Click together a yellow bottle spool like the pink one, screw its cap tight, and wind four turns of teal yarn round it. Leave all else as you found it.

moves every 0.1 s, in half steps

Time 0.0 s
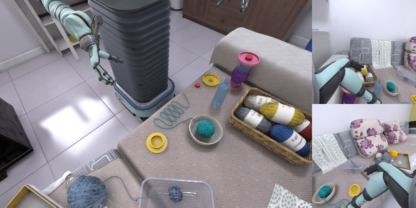C554 R460592352577563488476510404081t513490603i518589604m503590605e383558436 L576572423456561434420506560081t513510603i518411604m503411605e545562531

R499498501 L499498501
R499502501 L499502501e507498504
R500514500e512518510 L500514500e519498512
R500528500e521532516 L500528500e528506515
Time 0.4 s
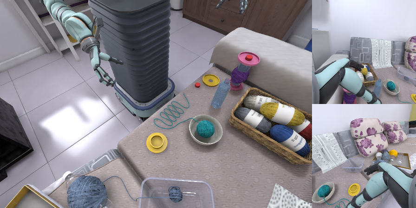C554 R459594352577563488476510404081t513490603i518589604m503590605e384560437 L576575423456561434420506560081t513510603i518411604m503411605e547562532

R500538500501500501500e521540516 L500540500501500501500e528516515
R500548500e521542513 L500550500e525522512
R500550500e517540512 L500550500e520524509
R499544501e513536507 L499542499e517528506
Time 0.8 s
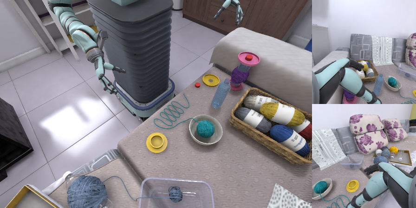C554 R460606352576564488476511404081t513490603i518589604m503590605e389568440 L576586423455562435420505560081t513510603i518411604m503411605e552566535

R497538500e510534507 L497536500e515530505
R497540500e510536505 L499538501500500500500e514530506
R499540501e508534506 L499538501e513532505
R499538501e508534506 L499540501e513532505
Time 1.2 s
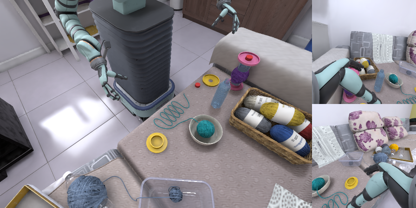C554 R459615352576564488476511404081t513490603i518589604m503590605e391576441 L576596423455562435420505560081t513510603i518411604m503411605e555573536

R499538501e508534503 L499538501e513532505
R500538500e508534503 L497536500e513532505
R500534500e508532503 L497532500e513530505
R497530500e507530504 L499530501e513528505
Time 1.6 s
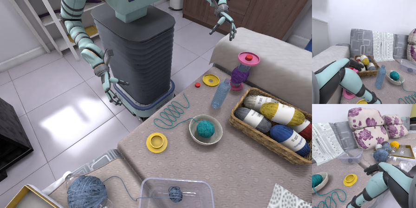C554 R460624352576564488476511404081t513490603i518589604m503590605e392584442 L576604423455562435420505560081t513510603i518411604m503411605e558580537

R497524500499500499500e506528503 L499522501499500499500e515526505
R500510500e506520503 Le514516503
R500498500499500499500 L497496500
L496494501497500500500
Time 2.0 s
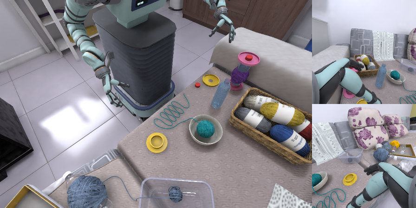C554 R460625352577563488476510403081t513490603i518589604m503590605e393588443 L576606423456562435420506560081t513510603i518411604m503411605e560583538

hold
L499502501500500500500
hold
E493497
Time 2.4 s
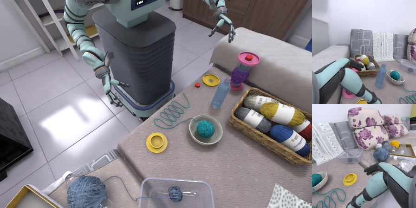C554 R460626352577563488476510404081t513490603i518589604m503590605e393588443 L576606423456561434420506560081t513510603i518411604m503411605e560583538

E473487
E448475
E434469
L498498499 E441472
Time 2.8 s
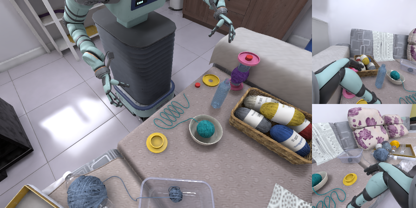C554 R460626352577563488476510404081t513490603i518589604m503590605e393588443 L576606423456561434420506560081t513510603i518411604m503411605e560583538

hold
hold
hold
hold
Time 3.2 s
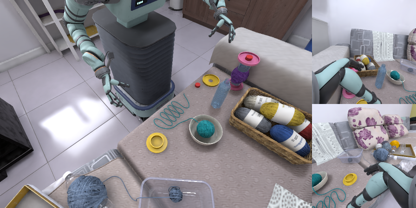C554 R460626352577563488476510404081t513490603i518589604m503590605e393588443 L576606423456561434420506560081t513510603i518411604m503411605e560583538

hold
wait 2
R520504497500498496500e498512483 L493516501507504492500t500495501i500505501m500505500
R547510494501494489500e499526465 L487540499516508484500t500490501i500510501m500511500
R571514492503490486500e496538445 L480562498525510473500t500489501i500512501m500512500
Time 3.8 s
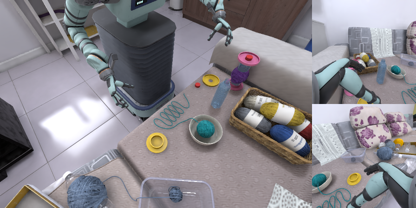C554 R467627351580559490479512403081t513490603i518589604m503590605e393590439 L574613423459570441423508563073t513504605i518418606m503417605e560585536

R588518490505486482500e506550432 L478576499530514464500t500487500i500512500m500512500
R597518490504484481500e520554428 L478578499531516460500t500489500i500511500m500512500
R601512492503484483500e531552433 L480572503531516458500t500489500i500511500m500512500
R603508496503482483500e540550437 L484562505528514454500t500487500i500511500m500512500
